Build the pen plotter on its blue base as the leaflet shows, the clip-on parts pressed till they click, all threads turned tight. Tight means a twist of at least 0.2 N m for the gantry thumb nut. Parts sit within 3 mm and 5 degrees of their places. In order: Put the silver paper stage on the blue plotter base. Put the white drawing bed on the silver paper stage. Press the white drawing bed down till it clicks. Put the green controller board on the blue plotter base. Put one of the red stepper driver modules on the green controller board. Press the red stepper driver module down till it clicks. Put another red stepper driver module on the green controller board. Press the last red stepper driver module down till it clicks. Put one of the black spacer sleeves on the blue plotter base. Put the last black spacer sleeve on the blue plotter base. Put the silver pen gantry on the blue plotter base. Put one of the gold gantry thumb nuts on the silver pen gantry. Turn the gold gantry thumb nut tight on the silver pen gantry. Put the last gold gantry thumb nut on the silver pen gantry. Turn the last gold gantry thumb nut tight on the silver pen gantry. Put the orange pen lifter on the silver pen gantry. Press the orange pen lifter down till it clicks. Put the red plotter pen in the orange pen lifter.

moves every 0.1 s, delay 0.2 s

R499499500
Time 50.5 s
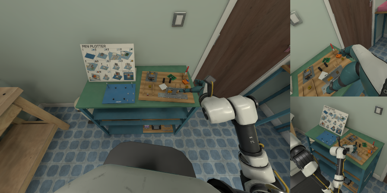C554 R557600338458557570585498553096t515488623i521606624m504606625r487607622l472604602e595616235 E508552

hold
Ri501500500r500489501l500498501
R498498500i502500500m501500500r500458494l502476507
Rm502500500r502436467l506446496
Rm502500500r503448447l507438468
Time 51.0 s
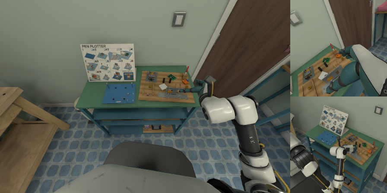C554 R557600338458557570585498553096t515488623i522605624m504606625r487600622l472603603e595615235 E508552

Ri501500500r502476454l504461454
Rr501496475l502487462
Rr500500493l500501483
hold
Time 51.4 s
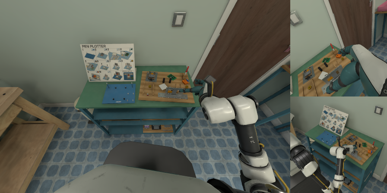C554 R557599338458557570585498553096t515488623i523605624m506606625r490540571l478538570e595616235 E508552

Rr500500498
R497499500500500501500l501500499
R495498501501500504500
R493497501502499507500
R491496502502499509500
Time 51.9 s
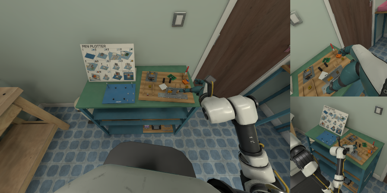C554 R557599338457557570585498553096t515488623i524605624m506606625r490540567l478539560e595616235 E508552

R489495502503499512500
R486493502503498514500
R485492502503498517500
R484490502503498521500
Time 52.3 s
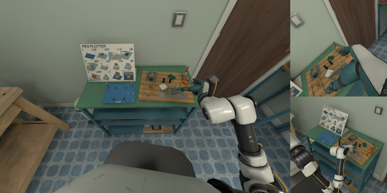C554 R553598338449548571584508554096t515488623i524605624m506606625r490540566l479539560e594616235 E508552

R484489501503498524500
R484487501503498526500
R484485501503498529500
R485483501502498532500
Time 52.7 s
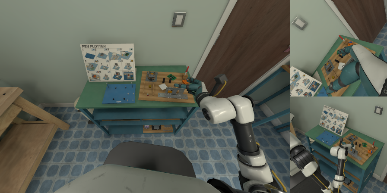C554 R547594339436528572576529557096t515488623i524605624m506606625r490540566l479539560e594616234 E508552

R486481500501498535500
R489479499501498537500
R492477499500498541500
R496475499498498543500
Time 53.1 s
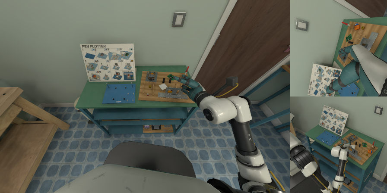C554 R540586340429493570554558561096t515488623i524605624m506606625r490540566l479539560e593617233 E508552

R500475500497497545500
R505475500497497547500
R511474500496497550500
R517475501496496551500
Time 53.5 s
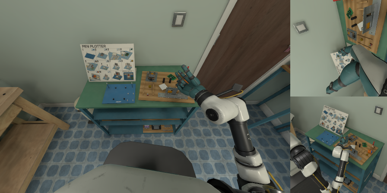C554 R539574339444453569508579560096t515488623i524605624m506606625r490540566l479539560e592618232 E508552

R522476502496495554500
R529477503496495556500
R537478503496495559500
R545480503498495561500e503498496
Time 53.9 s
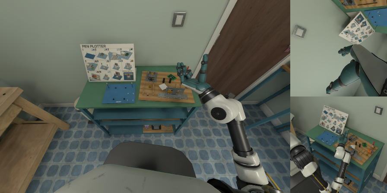C554 R548563340487430570446565554096t515488623i524605624m506606625r490540566l479539560e591619230 E508552

R551483503500496560500e501500497
R556487503502498559500e499500499
R558492503503500556500
R560498503504503552500
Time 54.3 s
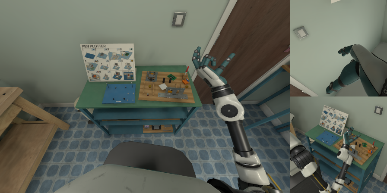C554 R570556341539445574411499546096t515488623i524605624m506606625r490540566l479539560e592618229 E508552

R561505502505506548500
R561511501505508546500
R558517500504509543500
R554523499502510540500
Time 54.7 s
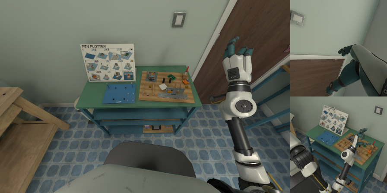C554 R597557342569486571439435546096t515488623i524605624m506606625r490540566l479539560e593618230 E508552

R549527497501511537500
R543530495500512535500
R538533494499512533500
R531535493498512530500
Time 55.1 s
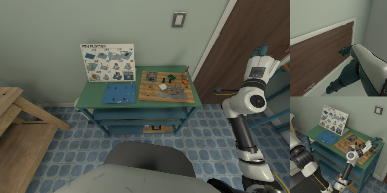C554 R621569342573527562493412547096t515488623i524605624m506606625r490540566l479539560e595616231 E508552

R525535492497512528500
R520534492496512526500
R516533491496511525500
R512532490496511522500
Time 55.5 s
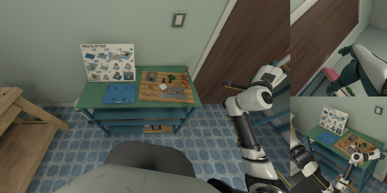C554 R636586338562561550541421545096t515488623i524605624m506606625r490540566l479539560e597614233 E508552

R508529489495510520500
R505525490495509518500
R503521491495508515500
R501518492495506513500
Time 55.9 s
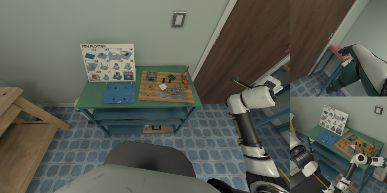C554 R641601334544582537571443540096t515488623i524605624m506606625r490540566l479539560e598613234 E508552

R499515492496505511500
R499512493497505508500
R498508494497504506500
R498505496498503505500
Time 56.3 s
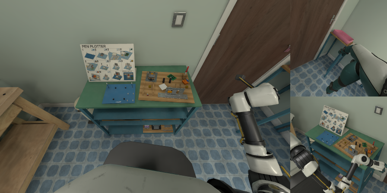C554 R642610330529591528585461536096t515488623i524605624m506606625r490540566l479539560e599612235 E508552

hold
R499500499
hold
hold
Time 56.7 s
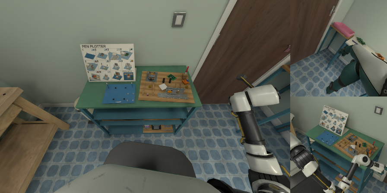C554 R641614328524594525589469533096t515488623i524605624m506606625r490540566l479539560e599611235 E508552

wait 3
R498496500
hold
R498497500
hold
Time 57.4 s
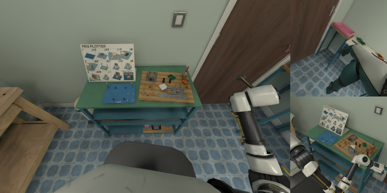C554 R641614328524594525589468533096t515488623i524605624m506606625r490540566l479539560e599611235 E508552

hold
E493499
E471495
E442490
E421486
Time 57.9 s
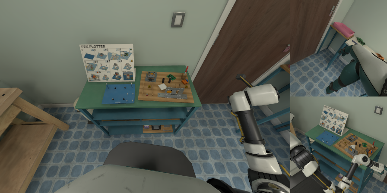C554 R639613330524594525588468534096t515488623i524605624m506606625r490540566l479539560e599612237 E507552

E420485
E442489
hold
hold
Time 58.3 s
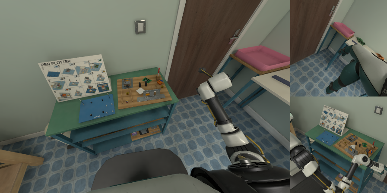C551 R603614367515594531574468559096t515488623i524605624m506606625r490540566l479539560e592613266 E489549

hold
hold
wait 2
R499507499t500503501i500496501m500496500
R499517499t500512501i500485501m500488500
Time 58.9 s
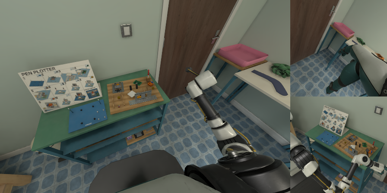C550 R593615374513594532570468565096t515488623i524605624m506606625r490540566l479539560e589613273 E485548

R499530499m500488500
R499539499t500513500i500489500m500488500
R498543499t500511500i500489500m500488500
R498540499500500500500t500513500i500488500m500488500
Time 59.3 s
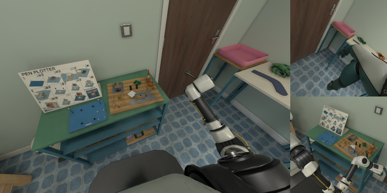C550 R593622374513594532570468565082t515498625i524592626m506596625r490540566l479539560e587616270 E485548

R499531499t500514500i500489500m500488500
R499520499t500512500m500488500
R499509500t500504500i500495500m500495500
Rt500502500i500496500m500495500
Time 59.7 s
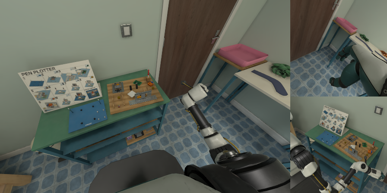C550 R593639374513594532570469565054t515512624i524580626m506582625r490540566l479539560e582621265 E485548

Rt500498500i500499500m500499500
Rt500509499i500496499m500494499r500501499l500500499
Rt500501500i500499500m500499500r500501500
Rt501511498i500494499m500495498r500500499l500500499 B500499505
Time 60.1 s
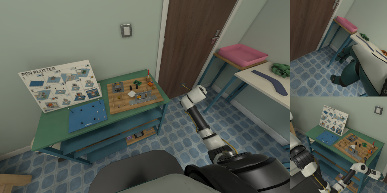C550 R592642374513594532570469565043t515517624i524575626m506575625r490540566l479539560e581622265 E485548

Rt500498500i500501500m500502500r500500501l500500501 B501497513
B501495523
R500499500 B501493532
B502491542
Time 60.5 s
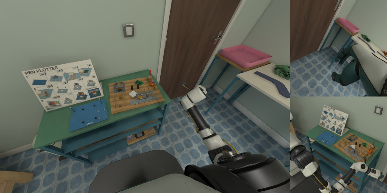C550 R593642375513594532570469565034t516523624i524572625m506572624r490540566l479539560e581622264 E485548

Rl500500499 B503489550
B503488557
B504486564
B504485570
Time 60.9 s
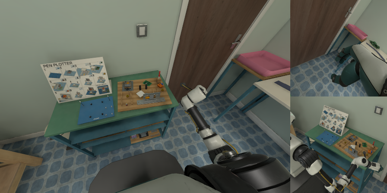C550 R593642374513594532570469565039t515520624i524574625m506574625r490540566l478539560e581622263 E485548

B504484575
B505484578
B505483579
B505482582
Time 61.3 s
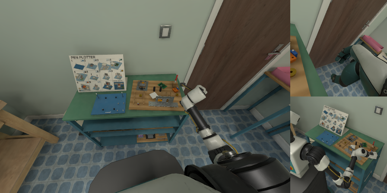C550 R593642374513594532570469565039t515520624i524574625m506574625r490540566l478539559e581622262 E485548

B505483583
B505483580
B504483578
B504485573
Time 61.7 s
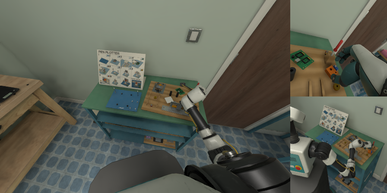C550 R592642374513594532570469565039t515520624i524574625m506574625r490540566l478539559e581622262 E485548

B504485570
B504486563
B503488557
B502490549
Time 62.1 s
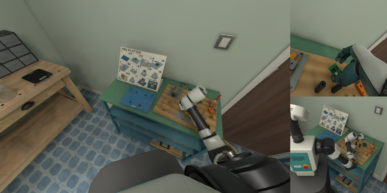C550 R592642374513594532570469565039t515520624i524574625m506574625r490540566l478539559e581622262 E485548

B502491542
B502493533
B501495522
B501497513
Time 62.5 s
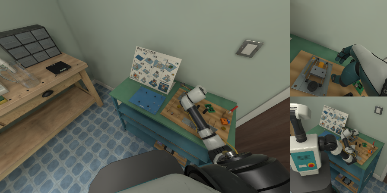C550 R592642374513594532570469565039t515520624i524574625m506574625r490540566l478539559e581622263 E485548

hold
hold
hold
hold
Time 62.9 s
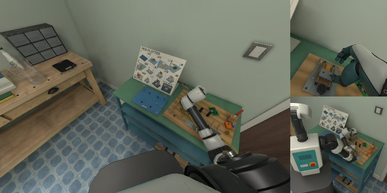C550 R592642374513594532570469565039t515520624i524574625m506574625r490540566l478539559e580622264 E485548

hold
hold
hold
R499501501497500501500
R499504503494500502500
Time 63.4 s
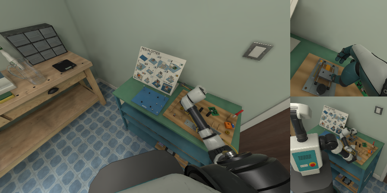C550 R593642374513594532570469565039t515520624i524574625m506574625r490540566l478539559e581622265 E485548

R499508505490500504500
R500511506486500505500
R500513507484500505500
R499515507485500505500
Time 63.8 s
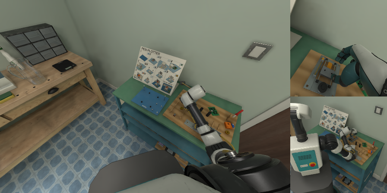C550 R593645376509597521571479568040t515520624i524574625m506574625r490540566l478539559e579622269 E485548

R499518505489500504500
R499520502493500503500
R499517500
R500510499
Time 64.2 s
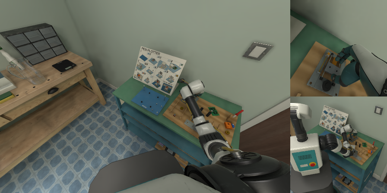C550 R593653377502600502572498570040t515520624i524574625m506574625r490540566l478539559e574620279 E485548

R500504499
hold
hold
Rt500511500i500489500m500489500
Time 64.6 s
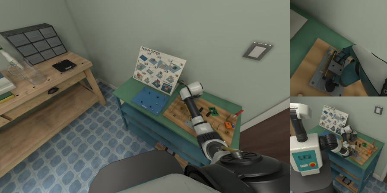C550 R593657378501600501571499570039t515520624i524573625m506574625r490540566l478539559e572621280 E485548

hold
Rt500502500i500499500m501500500
R499501498t501506498i500502499m500503499r500500498l501500499
Rt501513496i499500499m500499498r500500497l501500497
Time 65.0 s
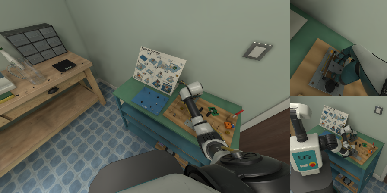C550 R593657378501600501572498570029t515523625i524567626m506567626r490540566l478539559e572621280 E485548

Rt501515496i499497499m499495498
Rt501515497i499492499m500493499r500500497
Rr500500497l501500498
Rl501501498
Rt501515496r500500497l500501498
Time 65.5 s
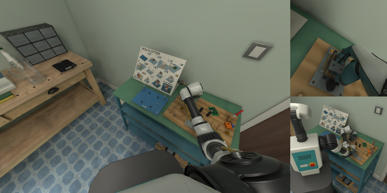C550 R593657378501600501571498570028t515526624i523569625m506569624r490540563l479539557e572621280 E485548

Rm500494498r500500497l500500498
R499497498499499500500
R498490498499497500500r500501497l500501498
R497483497500492500500
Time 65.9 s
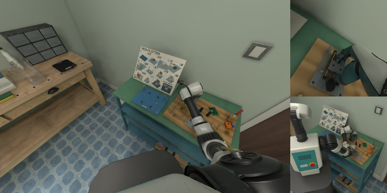C550 R593657378501600501571498570028t515526624i524568625m507568625r490540560l479540554e572621280 E485548

R496479495500487500500
R495478493500483500500m499493497r499501499l500501499
R495479493500481500500
R495481494500481500500
